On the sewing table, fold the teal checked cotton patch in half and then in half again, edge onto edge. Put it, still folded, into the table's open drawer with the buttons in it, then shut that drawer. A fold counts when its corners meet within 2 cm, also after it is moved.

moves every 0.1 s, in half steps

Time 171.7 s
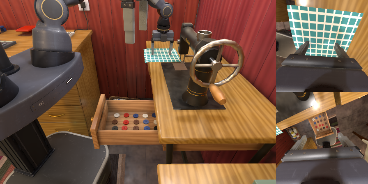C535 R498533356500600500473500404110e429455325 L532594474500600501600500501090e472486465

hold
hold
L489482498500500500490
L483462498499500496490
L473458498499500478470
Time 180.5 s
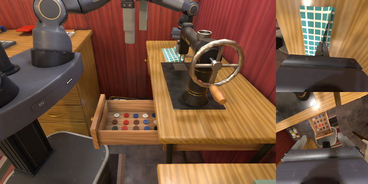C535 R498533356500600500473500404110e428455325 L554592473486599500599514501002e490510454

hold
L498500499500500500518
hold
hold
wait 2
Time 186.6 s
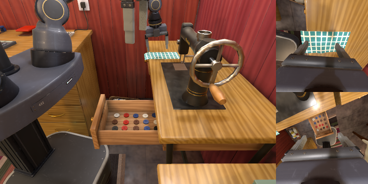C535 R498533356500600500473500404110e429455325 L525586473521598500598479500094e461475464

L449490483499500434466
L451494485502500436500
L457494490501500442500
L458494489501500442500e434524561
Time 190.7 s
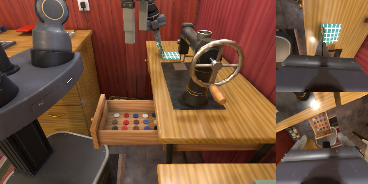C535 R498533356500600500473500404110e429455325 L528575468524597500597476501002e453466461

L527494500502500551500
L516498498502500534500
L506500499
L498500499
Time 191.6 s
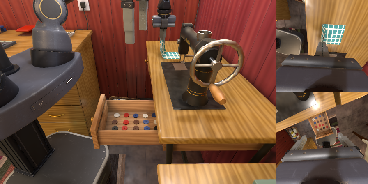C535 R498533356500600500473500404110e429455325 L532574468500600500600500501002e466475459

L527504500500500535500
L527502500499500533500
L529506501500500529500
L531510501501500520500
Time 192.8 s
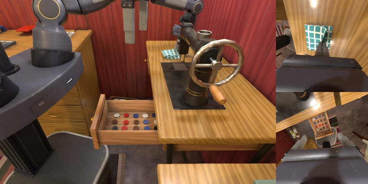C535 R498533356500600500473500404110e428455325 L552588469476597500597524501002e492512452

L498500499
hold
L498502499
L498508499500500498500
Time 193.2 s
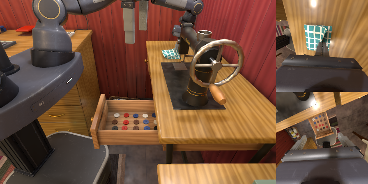C535 R498533356500600500473500404110e428455325 L552588469476597500597524501002e492512452

L500514498501500496518
hold
L498502500
hold
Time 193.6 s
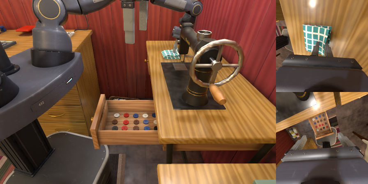C535 R498533356500600500473500404110e429455325 L552590469478597500597522501020e491512452

hold
hold
L498498499500500498500
L502482500499500486500
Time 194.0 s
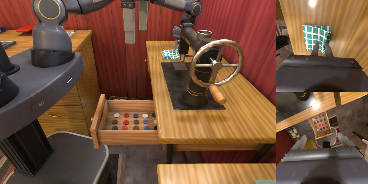C535 R498533356500600500473500404110e428455325 L552590469479598500598521501020e491511452

L504466501500496475500
L498464500503472479500
L490474500505444485500
L484484504504428489500
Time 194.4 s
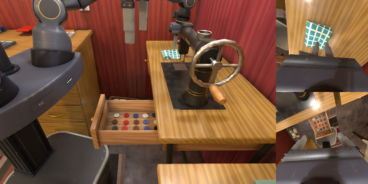C535 R498533356500600500473500404110e428455325 L552583470494600499596506529020e484497456

L481486506504424489500
L479490507504424491500
L479492505503424493504
L481498505501424498500
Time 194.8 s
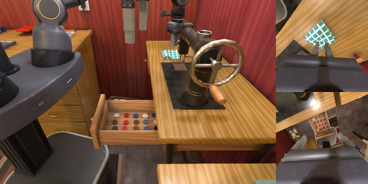C535 R498533356500600500473500404110e429455325 L548581471500600500570500572020e480488455

L481500506500424500507
L481502506500422500500
L481504505500426500506
L482504502500438500500
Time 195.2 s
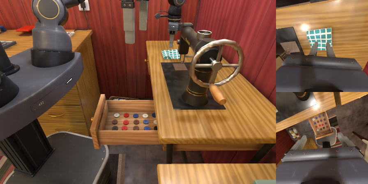C535 R498533356500600500473500404110e429455325 L544582473500600500514500599028e479485453

L486504503500456500500
L494500499500476500500
L498500499
hold
hold
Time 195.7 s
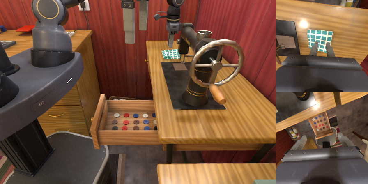C535 R498533356500600500473500404110e429455325 L543582473500600500499500600028e479484452

L488518493500508500500
L480536486500512500500
L485540489
L495534495
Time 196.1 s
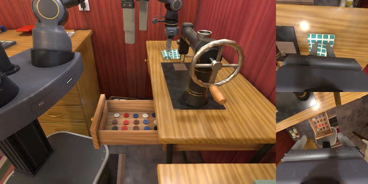C535 R498533356500600500473500404110e429455325 L541588472500600500504500600028e479485453

L500528498500496500500
L502524500500492500500
L502520501502492500500
L502518501
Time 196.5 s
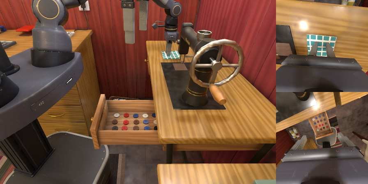C535 R498533356500600500473500404110e429455325 L541593472500600500500500600028e481488453

L500510502500500498500
L494510501500508498500
L486510503500524500500
L478510503500540500500
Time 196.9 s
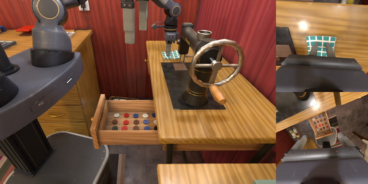C535 R498533356500600500473500404110e429455325 L541593472500600500507500600027e481488454

L472510502500550500500
L468510503500554500500
L466510504500556500500
L464510504500554502500
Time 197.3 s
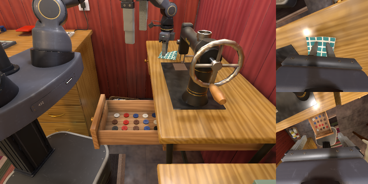C535 R498533356500600500473500404110e429455325 L536593473501600500544500590028e477485457

L464510504500556502500
L467510501500554502500
L467510501500554502500
L468510503500554502500
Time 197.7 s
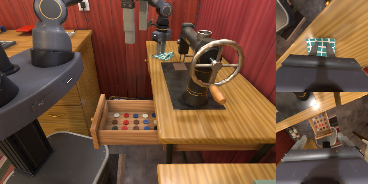C535 R498533356500600500473500404110e429455325 L530593474501600500576499565028e473483461

L468510503500556502500
L468510503500554500500
L467508501498554500500
L467508501499554502500
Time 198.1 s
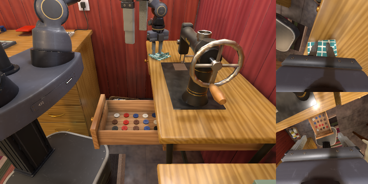C535 R498533356500600500473500404110e429455325 L524594475501600500596499530028e468481464

L469508501500548502500
L473508500500542502500
L482508500499526502500
L490506500
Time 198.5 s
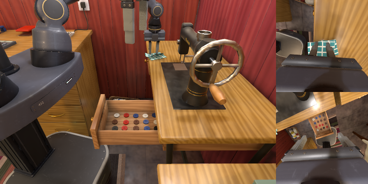C535 R498533356500600500473500404110e429455325 L520594475501600500600499501028e465480467

hold
hold
hold
L494492499
L493476497500500500516
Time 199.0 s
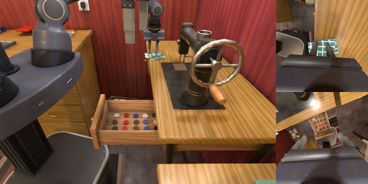C535 R498533356500600500473500404110e429455325 L520593475500600500600500501028e465480467

L496460493
L495454487500500500532
L494456485
L495462487
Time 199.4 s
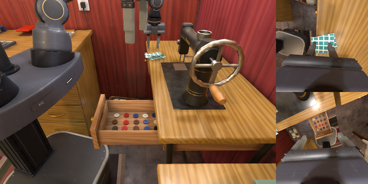C535 R498533356500600500473500404110e429455325 L519583473500600500600500501047e461474464

L496478491
hold
hold
hold
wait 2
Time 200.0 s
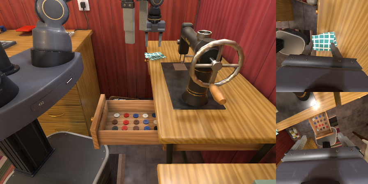C535 R498533356500600500473500404110e429455325 L519581472500600500600500501060e460473464

L506514482502496500490
L514528464502492500480
L517536457500492500500
L514536464500492500500
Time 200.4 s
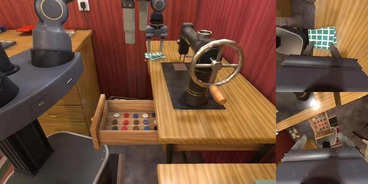C535 R498533356500600500473500404110e429455325 L522587465500600500600500506047e464475462

L509534475
L504530489
L501524498500498500500
L500516500500496500500
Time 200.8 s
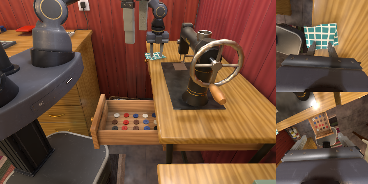C535 R498533356500600500473500404110e429455325 L523593463500600500600500509040e469479461

L504508501500488498500
L507502503500480498500
L511500504500470500500
L513500505500466500500
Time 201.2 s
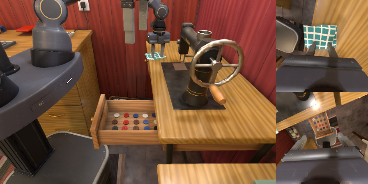C535 R498533356500600500473500404110e429455325 L526594464500600500597500526040e470480461

L513500505500466500500
L512500506500468500500
L505502505500480500500
hold
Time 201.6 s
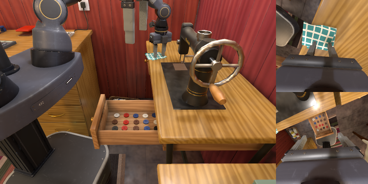C535 R498533356500600500473500404110e429455325 L528594465500600500590500543040e472481460

L498500499
hold
hold
hold
L502500501502492500500
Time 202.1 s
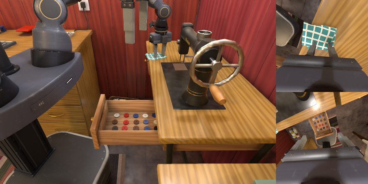C535 R498533356500600500473500404110e429455325 L528594465500600500590500544040e472481459

L507500504502484500500
L508500506500482500500
L506502509500482500500
L506500509500482500500
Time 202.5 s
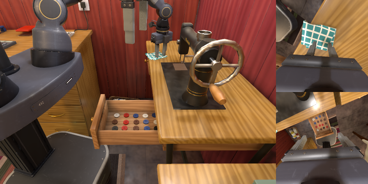C535 R498533356500600500473500404110e429455325 L530594467500600500584500554040e473482459

L505500505500484500500
L503502503500490500500
L500500502500496498500
L498500500
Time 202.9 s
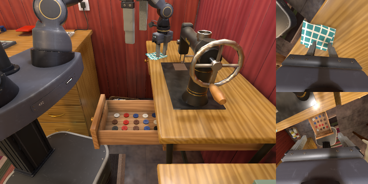C535 R498533356500600500473500404110e429455325 L531594468500600500579500561040e474482459

hold
hold
hold
L496488499500500500503
L493478497500502500538
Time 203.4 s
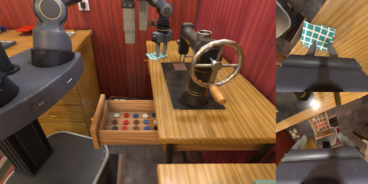C535 R498533356500600500473500404110e429455325 L530593468500600500579500561040e473482459

L489476496500510500500
L483478496500516500540
L478482495500516500540
L480484494502516500540
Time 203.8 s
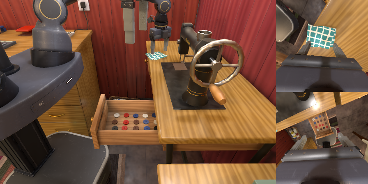C535 R498533356500600500473500404110e429455325 L527588467500600500585500552085e469478459

L487492497500510500532
L495498497500504500500
hold
L498500499
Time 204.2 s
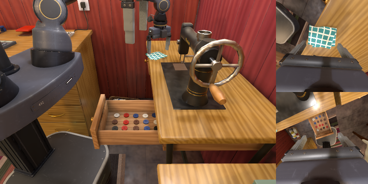C535 R498533356500600500473500404110e429455325 L526587467500600500587500549110e468476459

L496502501
L497512503
L495524505
L495526505
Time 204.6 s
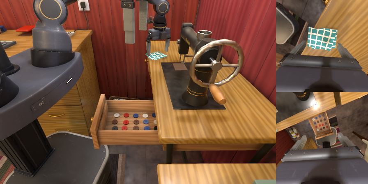C535 R498533356500600500473500404110e429455325 L526590468500600500587500549110e469478459

L497522503
L498520500
L498518499
L498510499
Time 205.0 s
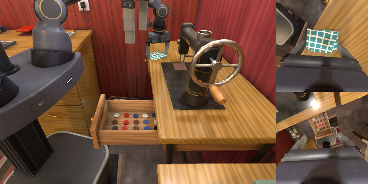C535 R498533356500600500473500404110e429455325 L526594468500600500587500549110e471480460

hold
hold
L498502499500500500496
hold
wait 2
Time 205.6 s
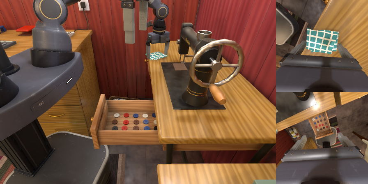C535 R498533356500600500473500404110e429455325 L525594468500600500587500549106e471480460

hold
hold
L498502500500500500496
hold
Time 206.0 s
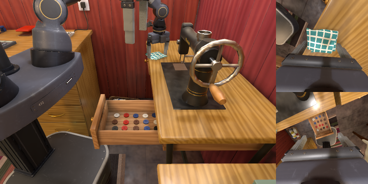C535 R498533356500600500473500404110e429455325 L526594468500600500587500549102e471480460

hold
L498502499
L498502499500500500497
hold
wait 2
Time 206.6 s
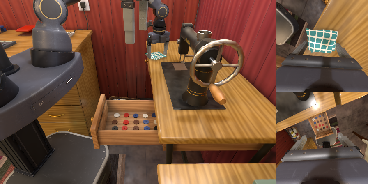C535 R498533356500600500473500404110e429455325 L526594468500600500587500549099e471480460

L498502499500500500496
hold
hold
hold
hold
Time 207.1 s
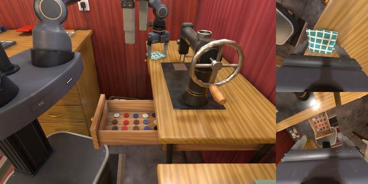C535 R498533356500600500473500404110e429455325 L526594468500600500587500549095e471480460

hold
L498502499500500500509
hold
hold
hold
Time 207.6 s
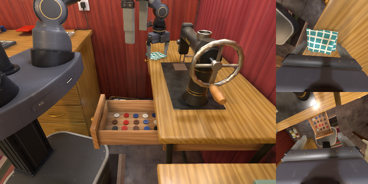C535 R498533356500600500473500404110e429455325 L526594468500600500587500549104e471480460

hold
hold
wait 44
L498494499
L498480499
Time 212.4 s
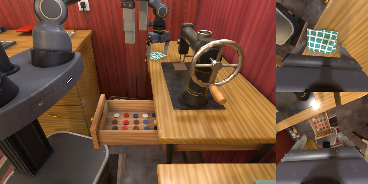C535 R498533356500600500473500404110e429455325 L525593468500600500587500549104e471480460

L501470494500500500490
L505470487
L511478477502500500471
L517488469
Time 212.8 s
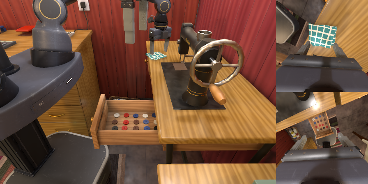C535 R498533356500600500473500404110e429455325 L527587464500600500587500549075e469477458

L519494465500500500481
L517498467
L512498479
L504500489
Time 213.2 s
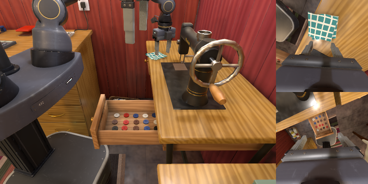C535 R498533356500600500473500404110e429455325 L531587459500600500587500549062e472477455

hold
hold
hold
L498514499500502500500
L498526499500504500500
